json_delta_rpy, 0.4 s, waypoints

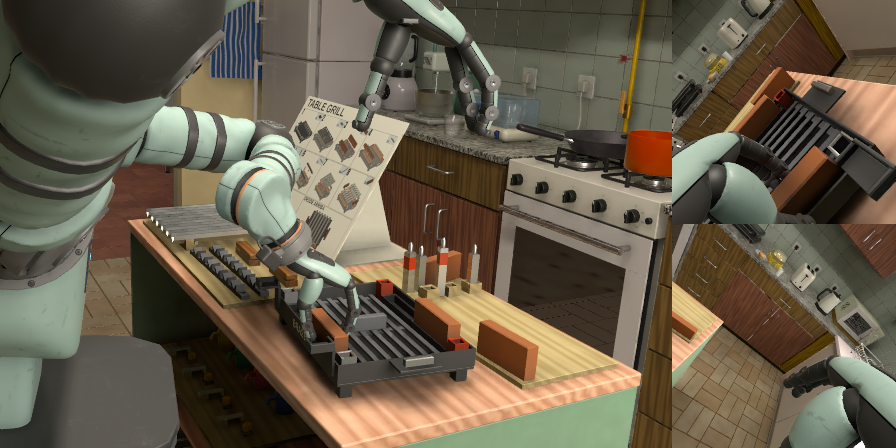R 369 -237 1253, 0 0 -100, 100 0 0, 81, tips 13 -10 103, 18 89 104, 3 90 105. L 378 65 938, 0 0 -100, -100 -8 0, 28, tips 13 -18 105, 18 -60 105, 4 -59 106. Base. Camera 138 -845 1340, 25 93 -27, 97 -25 4

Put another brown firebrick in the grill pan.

{"right": {"position": {"x": 4.3, "y": 5.0, "z": -4.6}, "rotation": {"roll": -0.1, "pitch": 0.0, "yaw": 0.0}, "thumb": {"thumb_x": 0.0, "thumb_y": 5.0, "thumb_z": 1.0}, "index": {"index_x": 0.0, "index_y": -5.0, "index_z": 1.0}, "middle": {"middle_x": 0.0, "middle_y": -6.0, "middle_z": 0.0}}, "left": {"position": {"x": 0.5, "y": 0.2, "z": 7.7}, "grip": 0.32, "thumb": {"thumb_x": 0.0, "thumb_y": -1.1, "thumb_z": -0.6}, "index": {"index_x": 0.0, "index_y": 0.6, "index_z": 0.0}, "middle": {"middle_x": -1.0, "middle_y": 0.2, "middle_z": -1.0}}}
